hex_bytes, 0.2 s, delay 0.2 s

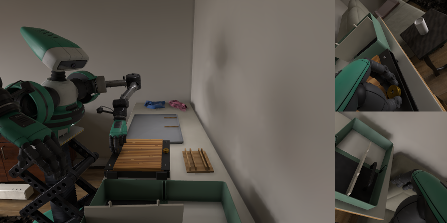R -296 269 420, -1 100 0, 98 1 -19, 96, tips 15 -12 123, 21 106 124, 4 106 125, -13 107 122, -28 104 102. L -241 462 861, 1 100 0, -2 0 100, 16, tips 18 -31 124, 24 -64 125, 5 -62 124, -10 -41 57, -22 -41 51. Base. Camera 566, 0 30 95, 100 0 0

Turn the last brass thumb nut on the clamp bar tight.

8008008008008008000008008008008008008008008008008008008008008008008048058018027FD941FEA8008008008008008008008008008057EA7FB800800800800800800
